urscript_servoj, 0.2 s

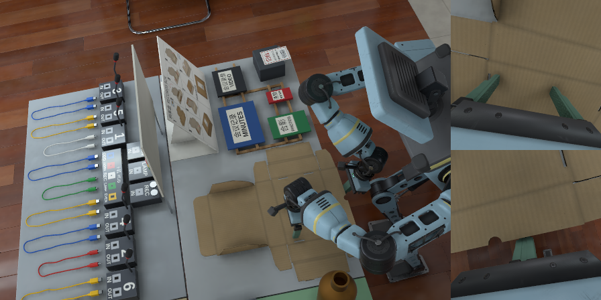R joints 131 -2 -120 127 60 -79 139, 345 3 751, 43 -3 -90, -4 -100 1, 0. L joints 121 24 -99 89 85 -79 65, 564 94 796, 9 0 -100, -3 -100 0, 104. Torso joints 328. Base. Camera 773 824 2407, -2 -56 -83, -98 18 -10
servoj([2.2855, -0.0425, -2.0976, 2.2205, 1.0400, -1.3846, 2.4252]) # right
rq_move(255) # right
servoj([2.1170, 0.4126, -1.7205, 1.5534, 1.4748, -1.3753, 1.1318]) # left
rq_move(14) # left
set_torso([0.328])
set_base([0.000, 0.000, 0.0000])

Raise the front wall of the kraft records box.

servoj([2.3023, -0.0289, -2.0807, 2.2232, 1.0608, -1.3814, 2.4056]) # right
servoj([2.0991, 0.4064, -1.7333, 1.5438, 1.4634, -1.3613, 1.1315]) # left
rq_move(13) # left
set_torso([0.330])
set_base([0.000, 0.000, -0.0003])
